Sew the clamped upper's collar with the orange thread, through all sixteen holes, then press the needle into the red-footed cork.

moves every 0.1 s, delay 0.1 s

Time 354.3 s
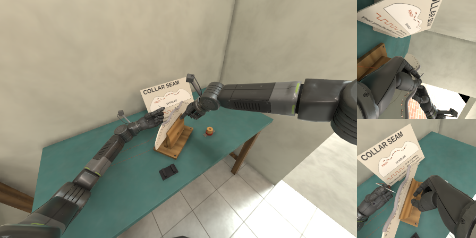C540 R504593370434575505541531586001t515535624i516558626m506544574r490540566l479539560e579528291 L478592383579439501462450422000t515461624i516448626m507456570r491460562l479461556e411612286 E514535

L506500496
L507501495499498499500
L506501496499498499500
L505501496e500502498
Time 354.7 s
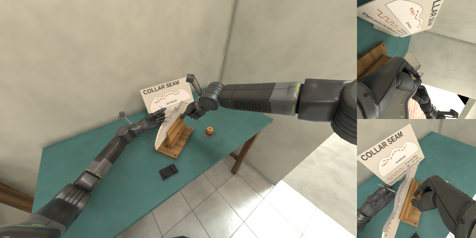C540 R504593370434575505541531586001t515535624i516558626m506544574r490540566l479539560e579528291 L480592382578438503463450422000t515461624i516448626m507456570r491460562l479461556e411613285 E514535

L505500497
L505500496
L505500496501501500500
L502500497502503503500
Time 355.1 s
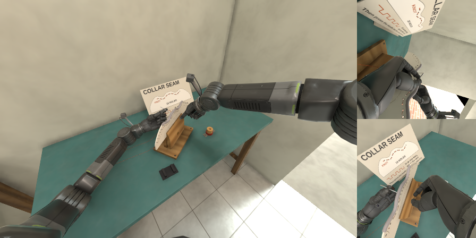C540 R504593370434575505541531586001t515535624i516558626m506544574r490540566l479539560e579528291 L481593381578437504463450422000t515461624i516448626m507456570r491460562l479461556e411614284 E514535

L499501498503504507500
L498500498505506510500
L499501498505507511500
L500500498505507511500
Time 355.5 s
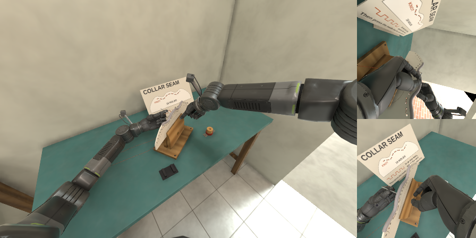C540 R504593370434575505541531586001t515535624i516558626m506544574r490540566l479539560e579528291 L481594380583445496463450422000t515461624i516448626m507456570r491460562l479461556e410611286 E514535

L501500498505507511500
L502499498505506511500
L502498498505506510500
L501498498504505508500
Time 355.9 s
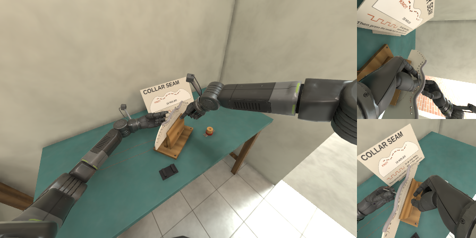C540 R504593370434575505541531586001t515535624i516558626m506544574r490540566l479539560e580528291 L482595379590458485463450422000t515461624i516448626m507456570r491460562l479461556e407606291 E514535

L502498499503504506500
hold
L501498499
hold
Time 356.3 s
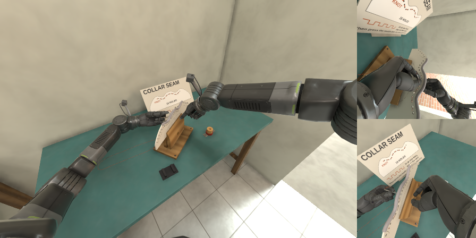C540 R504593370434575505541531586001t515535624i516558626m506544574r490540566l479539560e580528291 L482595379591465479463450422000t515461624i516448626m507456570r491460562l479461556e407603294 E514535

hold
hold
hold
hold
